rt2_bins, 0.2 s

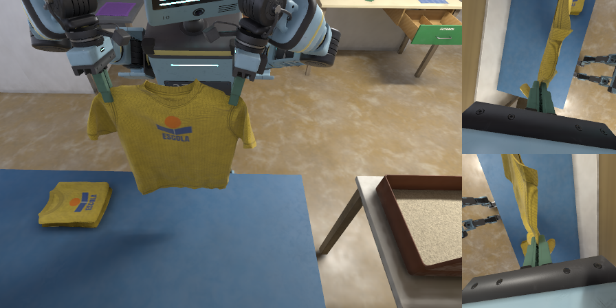R 491 -154 601, 20 8 -98, 98 -1 20, 3. L 495 143 600, 20 -24 -95, -98 0 -20, 2. Base. Camera 1010 144 1000, -65 -1 -76, -2 100 0

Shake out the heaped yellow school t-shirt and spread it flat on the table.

0 125 128 118 128 128 128 254 125 128 118 128 128 128 255 128 128 128
